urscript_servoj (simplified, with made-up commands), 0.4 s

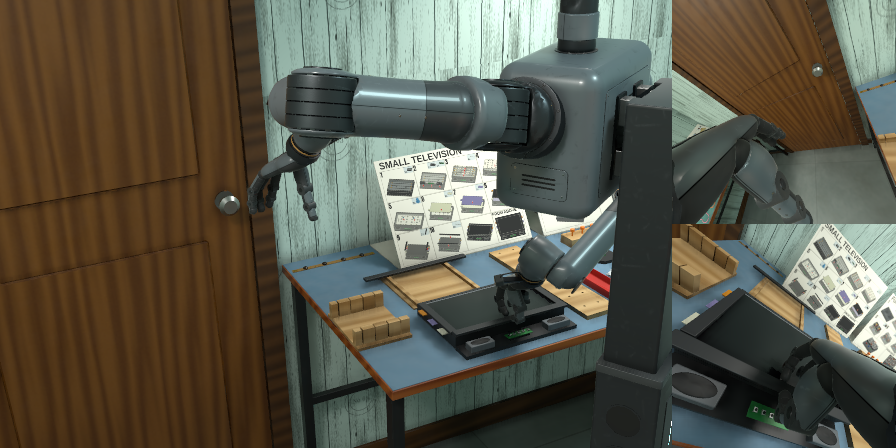R joints -14 45 -71 110 -31 -81 124, 226 -187 41, -4 1 -100, 74 -67 -4, 3, tips 16 34 108, 25 62 109, 6 45 64, -13 42 58. L joints 84 85 -88 118 -116 54 -117, 529 199 386, 0 1 -100, -100 0 0, 96, tips 17 13 122, 29 -106 123, 6 -107 125, -18 -107 121. Torso joints 850. Base. Camera -432 1310 968, 56 -73 -39, -81 -59 -5
right: servoj([-0.2526, 0.7854, -1.2442, 1.9142, -0.5441, -1.4196, 2.1722])
right: rq_move(248)
right: set_thumb([0.016, 0.034, 0.108])
right: set_index([0.025, 0.062, 0.109])
right: set_middle([0.006, 0.045, 0.064])
right: set_ring([-0.013, 0.042, 0.058])
left: servoj([1.4703, 1.4916, -1.5302, 2.0548, -2.0190, 0.9409, -2.0471])
left: rq_move(0)
left: set_thumb([0.017, 0.013, 0.122])
left: set_index([0.029, -0.106, 0.123])
left: set_middle([0.006, -0.107, 0.125])
left: set_ring([-0.018, -0.107, 0.121])
set_torso([0.850])
set_base([0.000, 0.000, 0.0000])

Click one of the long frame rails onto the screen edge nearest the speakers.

right: servoj([-0.2560, 0.7909, -1.2401, 1.9212, -0.5422, -1.4202, 2.1680])
right: rq_move(255)
right: set_thumb([0.022, 0.057, 0.094])
right: set_index([0.023, 0.042, 0.096])
right: set_ring([-0.013, 0.043, 0.057])
left: servoj([1.4718, 1.4932, -1.5294, 2.0582, -2.0194, 0.9430, -2.0453])
set_base([0.000, 0.000, 0.0006])
